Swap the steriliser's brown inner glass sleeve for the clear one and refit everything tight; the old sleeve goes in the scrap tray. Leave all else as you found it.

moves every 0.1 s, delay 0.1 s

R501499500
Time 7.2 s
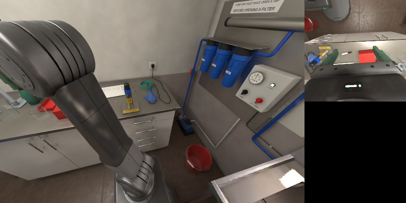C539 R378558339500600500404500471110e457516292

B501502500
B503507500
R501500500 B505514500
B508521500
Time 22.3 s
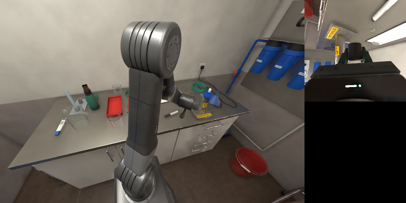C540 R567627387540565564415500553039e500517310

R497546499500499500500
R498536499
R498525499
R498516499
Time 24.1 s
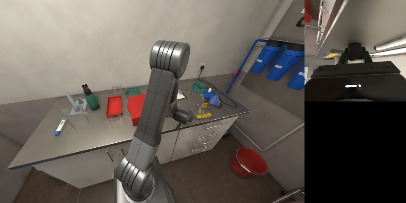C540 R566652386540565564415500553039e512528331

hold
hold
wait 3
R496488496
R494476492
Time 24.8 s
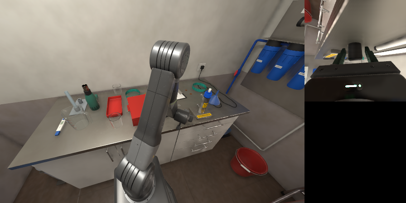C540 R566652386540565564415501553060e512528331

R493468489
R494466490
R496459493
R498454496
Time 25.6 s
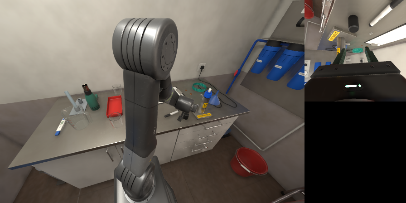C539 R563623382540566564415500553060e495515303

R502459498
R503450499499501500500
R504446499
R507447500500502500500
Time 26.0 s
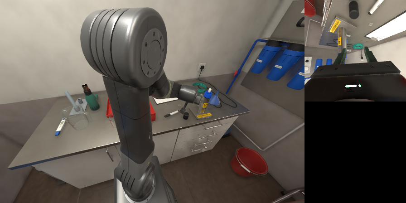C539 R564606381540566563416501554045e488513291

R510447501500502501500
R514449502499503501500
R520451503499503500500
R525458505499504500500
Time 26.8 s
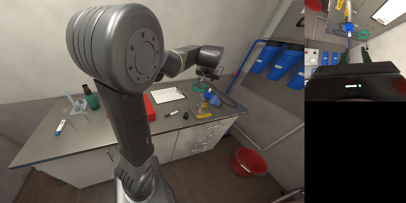C539 R582572385545568558420500561036e488512290

R522537511
R514535509499501500500
R507527506
R503517504
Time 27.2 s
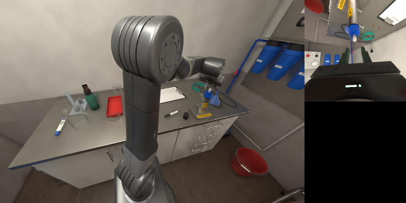C540 R592586390546569556423500563036e497515301

R500507501
R499502500
hold
hold
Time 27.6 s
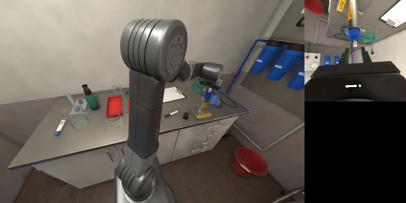C540 R593591391546569556423500564036e500516303

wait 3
R506509507
R512518514
R514521517
R511516514501501500500
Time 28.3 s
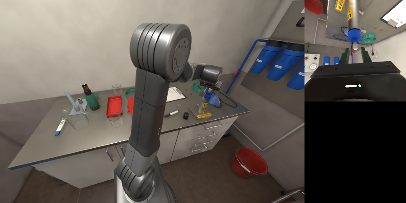C540 R596596395546569556423500564036e503517307

R505509507
hold
hold
R499499499500500500496
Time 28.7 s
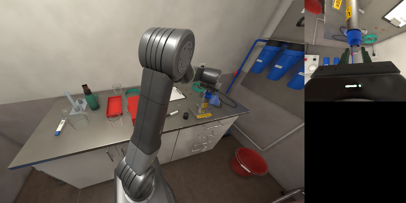C540 R599599398547569556423500564036e507519312

hold
hold
R499499499500500500496
hold
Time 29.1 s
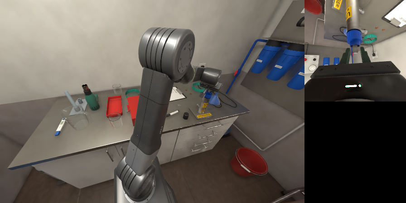C540 R599599398546569556423500564028e507519312

R499499499500500500496
hold
R499499500500500499496
hold
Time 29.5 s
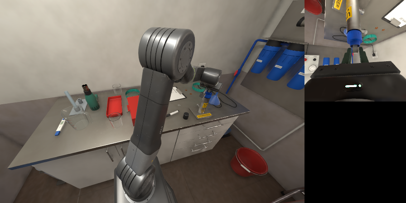C540 R599599398546569556423500564020e507519312

R499499499500500500496
R499500499
R499499499500500500496
hold
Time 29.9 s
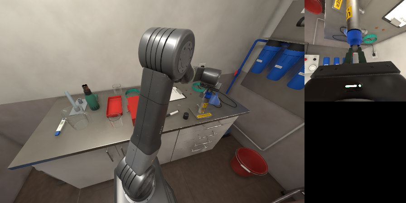C540 R599599398547569556423500564015e507519312

hold
hold
R499499500500500500496
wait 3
R499487499
R499473499
R499462499
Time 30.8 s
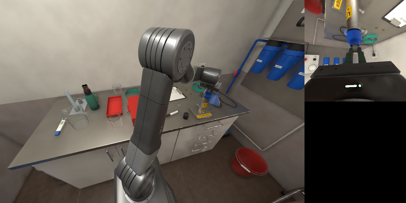C540 R599598398547569555423500564014e506519311

R499460499
R499458499
R499457499
R499458500
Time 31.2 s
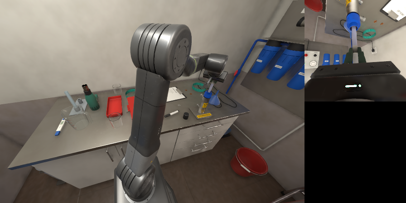C540 R599581398547569555423500564014e503517307

R499458500
R499458500
R499458499
R499458499
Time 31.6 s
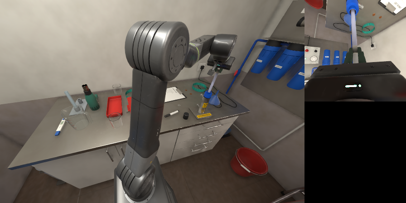C540 R599563398547569555423500564014e501516305

R498460500
R490465501501498500500
R478470503501497500500
R463473504500495500500
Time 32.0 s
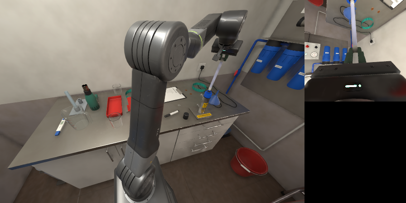C540 R597547398546569556423500563014e500516305

R451477505500492500500
R445481506500491500500
R443484506501490501500
R442487507501490501500
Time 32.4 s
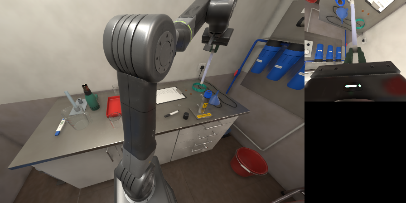C540 R579537400540569560417500555014e493514298

R442489507500489501500
R441490507500489501500
R441490507500489500500
R441492507500488500500
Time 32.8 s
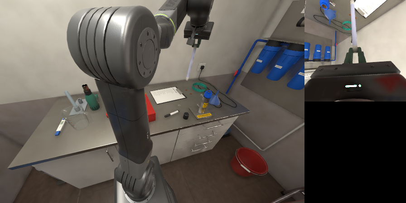C540 R554532403530569566409499542014e486512290

R441493507500487501500
R441493507500487501500
R441494507500487501500
R441495506500487501500
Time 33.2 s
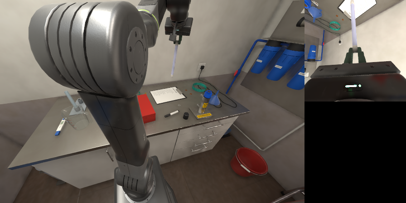C539 R529529407518569570403499526014e483512283

R441496506500487501500
R440496507500486501500
R440497507500486501500
R440498507500487501500
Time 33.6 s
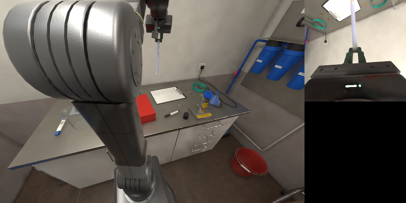C539 R504527409504569572400498507014e483512280

R440498506501487501500
R441499506501487501500
R441500506500487501500
R441501507500487501500
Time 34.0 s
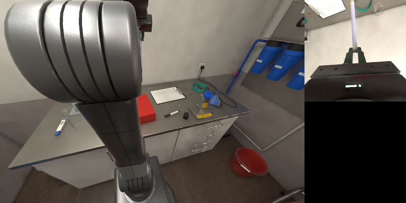C539 R479526412490569572401497488014e483512281

R441501507500487500500
R441502506500488500500
R441503506500489501500
R441504506500489501500
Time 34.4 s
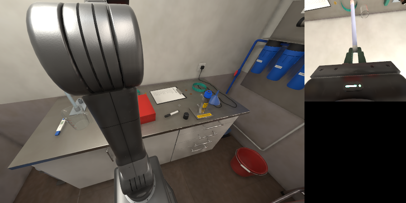C540 R453527414477569569404497470014e481512286

R441505506500490501500
R442505507500491500500
R443506506500491500500
R443508506501491500500
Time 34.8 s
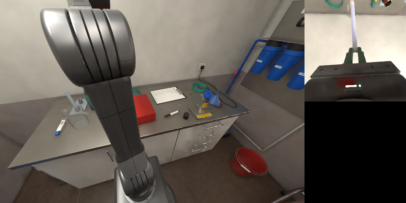C540 R428529417467569564410497457014e476513295

R443509505501492500500
R443510505500493500500
R444511505500494500500
R445512505501494500500
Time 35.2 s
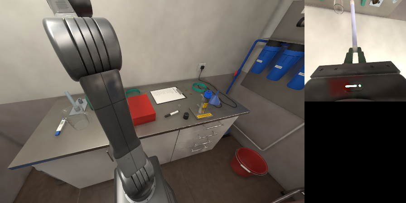C540 R404533419461569560415498447014e467515304

R446514505501494500500
R447516505501494500500
R448518505501495501500
R449520504500496501500
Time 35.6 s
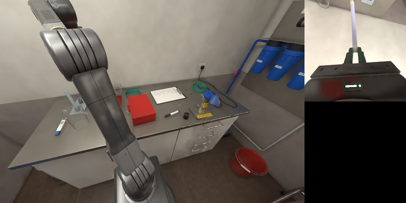C540 R380539422456569557420499440014e455520313

R450523504500496500500
R451527504501496500500
R454530504501496500500
R459533503501497500500
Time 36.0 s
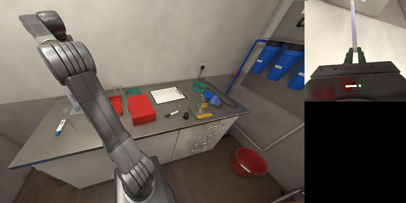C540 R358550424453569555424499435014e441528320

R462538503501498500500
R468543503
R474547502500499500500
R484547501
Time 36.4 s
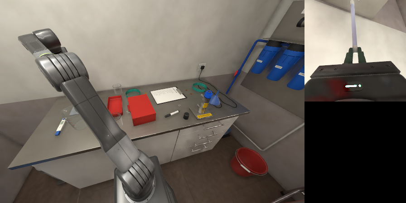C540 R341567425452569554426500433014e430536325

R491543500
R497533499
R500522499501500500500
R502510499
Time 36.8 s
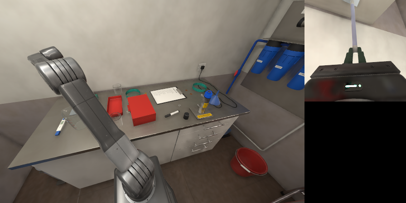C540 R335585426451569553426500433014e426540326

hold
hold
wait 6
R503499499
hold
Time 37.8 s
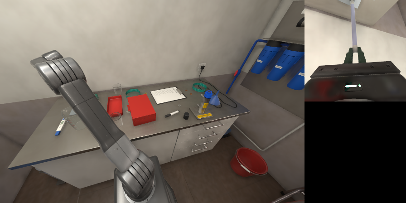C540 R335588426451569554426501433014e426540326

R503498499
hold
hold
hold
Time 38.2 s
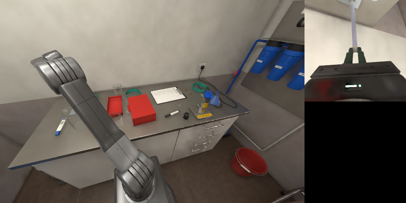C540 R336588426451569554426501433014e427539326

R501500499
R501502499
R502504499499500501500
R502504499
R502503499500500500500
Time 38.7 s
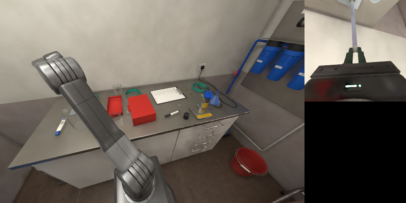C540 R336590426451569553426500433014e427540326

R501503499
R501503499
R502503499
R502503499
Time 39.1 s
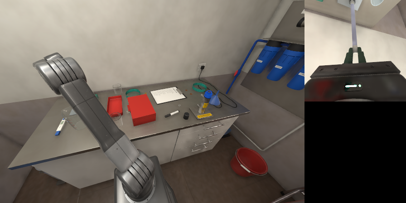C540 R336591426451569554426500433014e426540326

R501503499
R501503499
R501503499
hold
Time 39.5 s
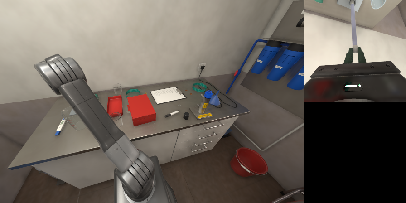C540 R336593426451569554426500433014e426540326

R502500500
hold
hold
R501508499
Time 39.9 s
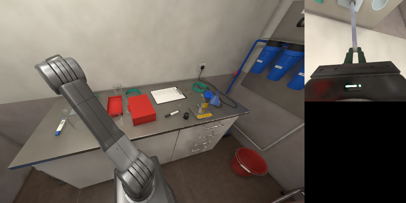C540 R336594426451569554426500433014e426540327

R501517499
R501520499
R502516499
R502509499
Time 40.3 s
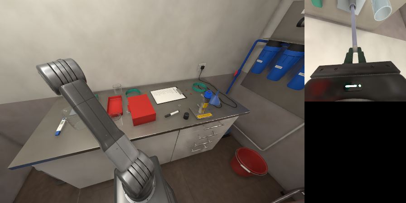C540 R336601426451569554426500433014e425541327

hold
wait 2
R501499499500500500530
hold
hold
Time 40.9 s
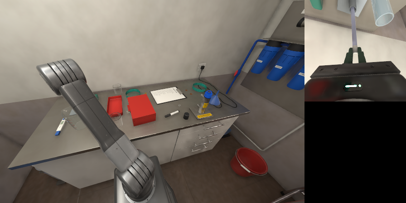C540 R336602426451569554426500433014e425541328

R502498499
hold
hold
hold
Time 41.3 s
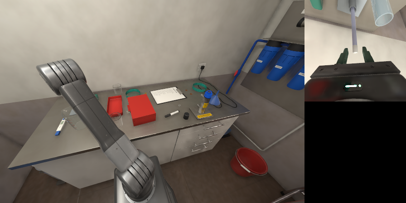C540 R336602426451569554426500433044e425541327

hold
R506489494
R511480489
R514476487
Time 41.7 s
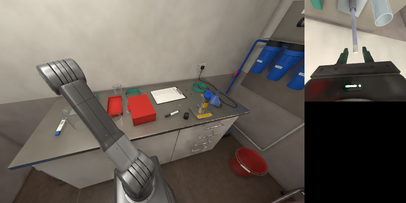C540 R337601425451569553426500433044e426540326

R517480488498501500500
R528485490496504501500
R542489491494507501500
R552491492493509501500
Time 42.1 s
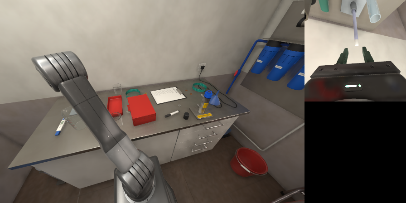C540 R344593420452570553424498435044e433533322

R556493493493509501500
R557495493492510501500
R558497493492511501500
R558497493492511501500
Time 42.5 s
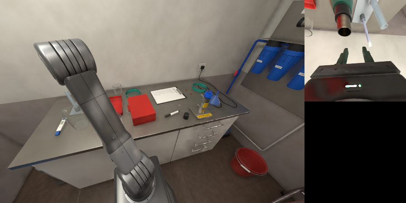C540 R367590418458575551416490446044e446524316

R557497493493512501500
R557497493493512501500
R558498494493512501500
R558498494492513501500
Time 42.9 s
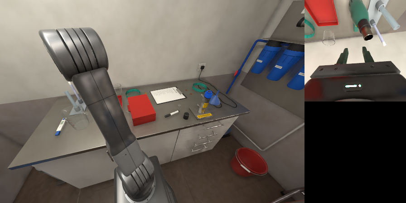C540 R391589415465579550409483462044e458519310

R557498494492514501522
R557498494493514501500
R558499494493515501500
R558499494493515501500
